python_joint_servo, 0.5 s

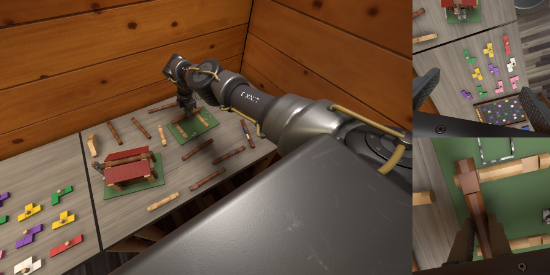R joints 78 4 -122 17 -66 27 19, 674 -279 855, 0 0 -100, -100 -6 0, 20. L joints 143 29 -133 99 -72 42 -153, 509 298 1264, 0 0 -100, -85 53 0, 110. Torso joints 815. Base. Camera 111 -39 1500, 49 -30 -82, -53 -85 0
right.servo_j([1.354, 0.073, -2.132, 0.295, -1.151, 0.464, 0.327])
right.gripper.move(0.020)
left.servo_j([2.503, 0.514, -2.314, 1.735, -1.259, 0.736, -2.668])
left.gripper.move(0.110)
torso.move(0.815)
base.move(0.000, 0.000, 0.000)

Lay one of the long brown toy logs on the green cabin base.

right.servo_j([1.318, 0.043, -2.395, 0.295, -0.968, 0.662, 0.523])
right.gripper.move(0.013)
left.servo_j([2.503, 0.515, -2.315, 1.735, -1.259, 0.736, -2.669])
base.move(0.000, 0.000, 0.001)
